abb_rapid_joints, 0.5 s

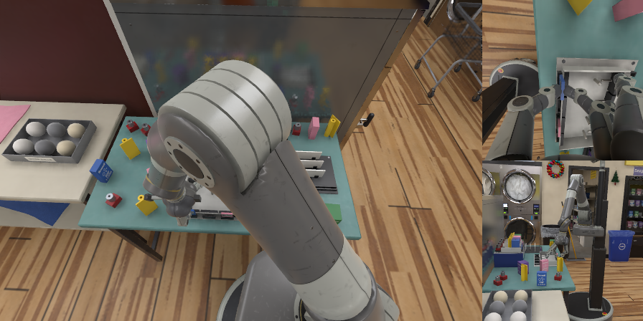R joints -68 34 0 119 -21 28 61, 262 439 926, 11 3 -99, 97 22 12, 0, tips 0 -13 175, 30 101 174, 0 10 177, -30 98 176. Torso joints 847. Base. Head 15 56. Camera 8 176 1704, 54 15 -83, 27 -96 0
MoveAbsJ [-68.4,33.8,0.0,118.9,-20.6,27.8,60.9], vmax, fine, tool0;
g_MoveTo 0.4;
Set_thumb [0.0,-13.3,175.2];
Set_index [30.3,100.6,174.3];
Set_middle [0.0,10.3,177.4];
Set_ring [-30.3,98.1,175.5];
Set_torso [846.9];
Set_base [0.0,0.0,0.0];
Set_head [15.5,56.0];

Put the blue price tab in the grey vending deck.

MoveAbsJ [-68.7,35.3,-0.4,118.9,-20.4,26.0,61.9], vmax, fine, tool0;
g_MoveTo 0.0;
Set_thumb [0.0,-2.8,170.5];
Set_index [30.3,100.2,174.5];
Set_middle [0.0,-5.1,169.9];
Set_ring [-30.3,98.0,175.6];
